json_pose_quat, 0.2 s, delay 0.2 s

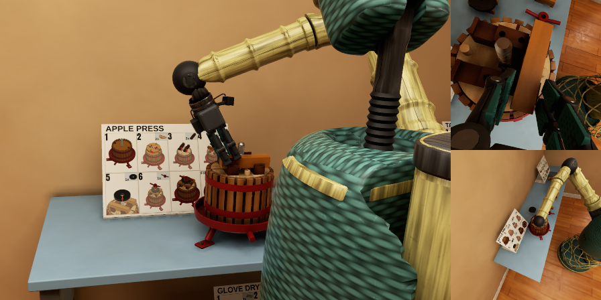R 614 -112 256, -16 -45 -88, -95 32 1, 40. Camera -387 574 591, 80 -54 -26, -55 -83 5
{"arm": {"position": [0.614, -0.112, 0.256], "rotation": [0.205, 0.566, -0.786, 0.141], "gripper": 0.040}}

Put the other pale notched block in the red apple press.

{"arm": {"position": [0.614, -0.112, 0.263], "rotation": [0.206, 0.566, -0.786, 0.142]}}
